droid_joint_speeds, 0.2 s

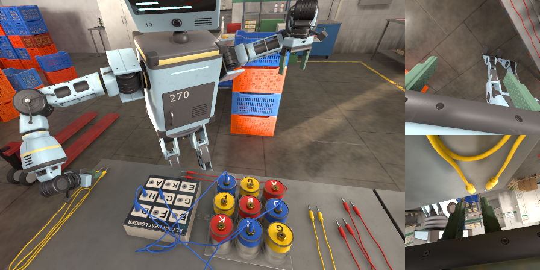R joints 77 91 -118 91 122 -86 23, 84 -500 46, -65 54 -54, -64 -77 1, 26. L joints 141 74 -91 116 -64 115 -132, 328 376 439, 1 0 -100, 0 -100 0, 110. Torso joints 489. Base. Camera 904 -326 710, -74 35 -58, 45 89 -4

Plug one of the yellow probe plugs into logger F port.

[-0.14, -0.05, -0.09, 0.12, -0.07, 0.32, -0.03, 0.78, 0.00, 0.00, 0.00, 0.00, 0.00, 0.00, 0.00, 0.00, 0.000, 0.000, 0.000, 0.00]
